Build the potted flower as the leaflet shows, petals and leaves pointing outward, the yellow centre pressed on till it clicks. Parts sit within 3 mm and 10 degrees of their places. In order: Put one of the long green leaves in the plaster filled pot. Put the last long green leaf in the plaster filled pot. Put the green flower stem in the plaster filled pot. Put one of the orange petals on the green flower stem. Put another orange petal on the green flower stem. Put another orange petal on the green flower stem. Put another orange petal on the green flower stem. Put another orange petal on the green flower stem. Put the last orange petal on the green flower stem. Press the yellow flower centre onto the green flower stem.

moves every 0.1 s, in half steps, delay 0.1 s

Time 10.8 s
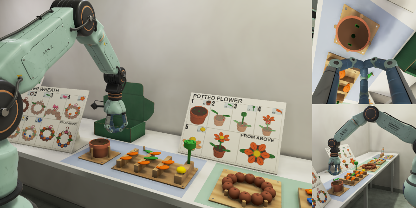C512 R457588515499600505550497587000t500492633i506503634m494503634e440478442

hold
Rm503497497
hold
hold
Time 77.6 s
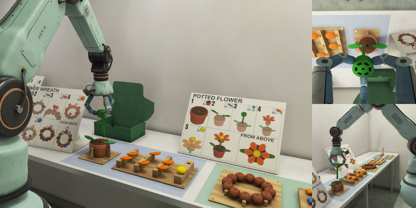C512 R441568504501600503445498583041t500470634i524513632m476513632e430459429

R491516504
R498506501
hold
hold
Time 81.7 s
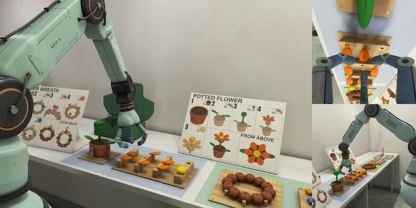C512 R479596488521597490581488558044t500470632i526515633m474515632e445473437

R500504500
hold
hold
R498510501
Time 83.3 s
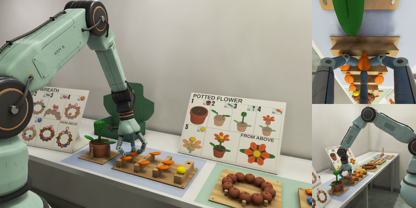C512 R479603488522597489582488557029t500478632i519511633m479511633e446478440

Rt500504500i500500499
Rt500500499i496498498m505498498
Rt500502497i492495495m509495495
Rt500504496i489493494m511493493
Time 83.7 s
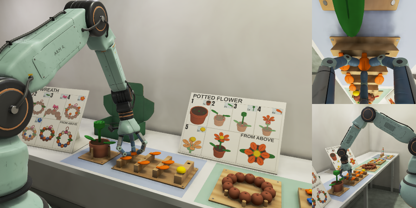C512 R479603488521597489582488557028t500479633i518511633m479512633e446478440

Rt500503498i493496497m508496496
hold
R500498500501500504500
R500494500502500506500
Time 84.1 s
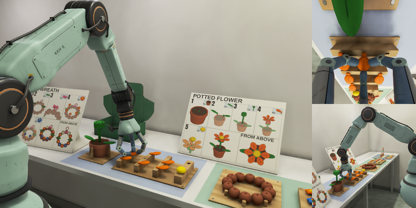C512 R479603488521597489582488557028t500478632i518510633m479511633e446477440

R500488500501500504500
R499486498
R499490498501500502500t500505497i493496495m509496496
hold
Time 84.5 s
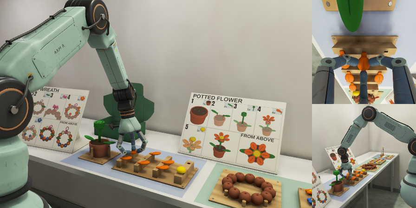C512 R479601488519598491582490556028t500478633i518510633m479511633e446476439

Ri492496495
R498500501t500506496i491495494m510496495
Rt500504497i493497496m508497496
R498494501t500505497i493496495m509496496
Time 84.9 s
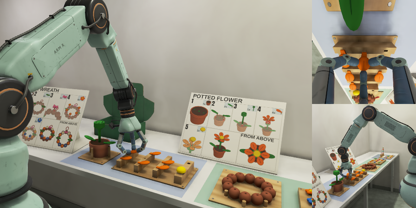C512 R479601488519598491582490556028t500478633i518510633m479511633e446476439

R498490501t500505496i492495494m510496495
R498484501t500506496i491495494m511495495
R498480501
R494476500507508502500
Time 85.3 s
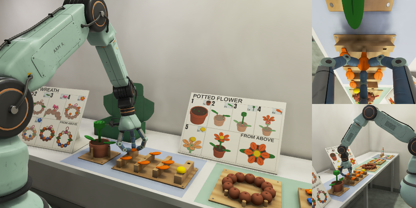C512 R479598488519598491582490556027t500479632i518510633m479511633e446474438

R489472500514518503500t500504498i493497496m508497496
R475460503526536505500
R458448507536554510500
R443440508542572514500
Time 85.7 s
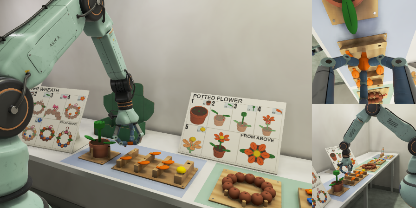C512 R473589489514599505594485530027t500479632i518510633m480511633e443464430

R437442509543584518500t500505497i492496495m508496495
R433444510536590521500i491496495m509495495
R432446513522592526500t500506496i490495494m510495494
R431448515509594529500
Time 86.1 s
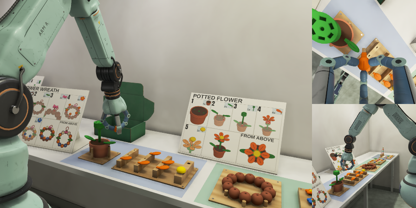C512 R458576492509597524592501462027t500479632i518510633m480511633e436453419

R429450516495596532500
R427454517478594534500
R428458518465590537500
R427472521455578534500
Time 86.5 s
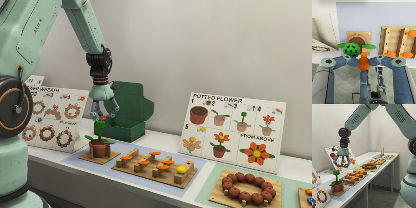C512 R442566496496600509542510410027t500479632i518510633m480511633e431453421

R432488519453562528500
R454506515462542518500
R481518507476524511500
R494516502488512507500t500504498i492496495m509495495
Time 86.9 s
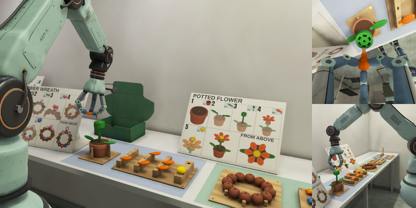C512 R431566498480597486509488401027t500479632i518510633m480511633e431462432

Rt500503498i493497496m507496496
hold
hold
R502504499497496503500
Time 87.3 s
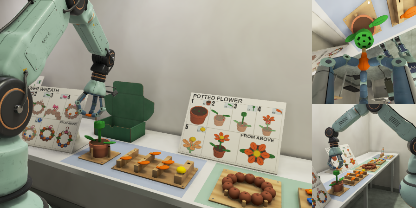C512 R431567498479597485508486401027t500478632i517510633m479511633e432463433

R502508499493492505500
R502508499
R502506499
R500508500
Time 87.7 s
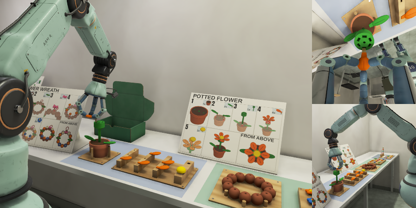C512 R431568498477596481511483402027t500478632i517510633m479511633e433466435

R500512500
R500514500
R500516500
R500516500
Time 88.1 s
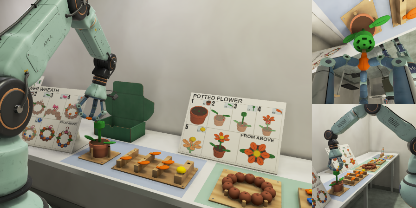C512 R431571498477596481511483402027t500478632i517510633m479511633e433467436

R500514500i495497497m506497496
R500510500t500501500i498499499m502499499
Rt500499500i501501500m499501500
Rt500496500i503502500m497502500
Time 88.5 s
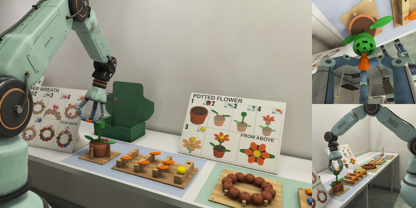C512 R431573498478596481511483402028t500478632i518510633m479511633e433468437

Rt500494500i505503500m495503500
Rt500493500i509505500m494504499
Ri507504500m497503500
Rt500497501i504502500
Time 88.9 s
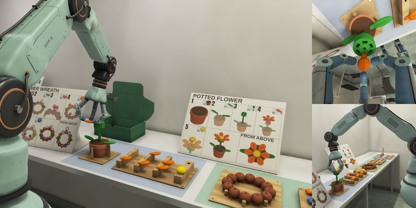C512 R431573498478596481511483402042t500471632i525514633m474514633e433468437

Rm500501500
R501490502
R504478499502498499500
R515470490507492497500
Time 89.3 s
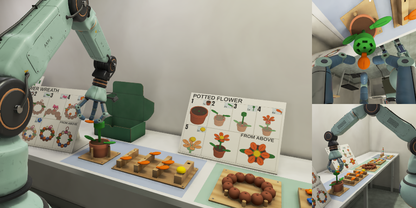C512 R431571498478596482512484402044t500470633i526515633m474515633e433467436

R530470482517484494500
R546488474531468486500
R556512466545450477500
R559526463546430470500
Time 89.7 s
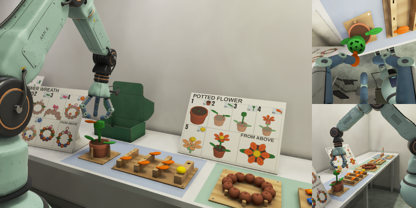C512 R441569493491600500535503406044t500470633i526515633m474515633e433456424

R559534465543414467500
R556538468530408467500
R557542470516406468500
R554542473498408471500
